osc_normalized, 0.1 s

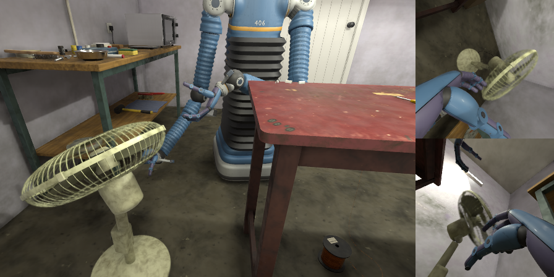R 538 -605 321, 99 -8 -12, 11 -10 99, 47, tips 15 -2 142, 15 85 142, 6 34 80, -9 31 71. L 610 -404 683, 17 -98 10, -44 2 90, 112, tips 15 22 141, 23 -105 142, 6 -105 142, -11 -106 137. Camera 1471 -371 928, -90 6 -44, 6 100 1

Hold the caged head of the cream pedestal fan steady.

[0.013, 0.016, -0.047, -0.038, -0.015, -0.018, 0.19, 0.000, 0.000, 0.000, 0.000, 0.000, 0.000, 0.000, 0.000, 0.000, 0.000, 0.000, 0.000, 0.008, -0.009, -0.043, 0.000, 0.021, -0.001, -0.92, 0.000, 0.000, 0.000, 0.000, 0.000, 0.000, 0.000, 0.000, 0.000, 0.000, 0.000, 0.000]
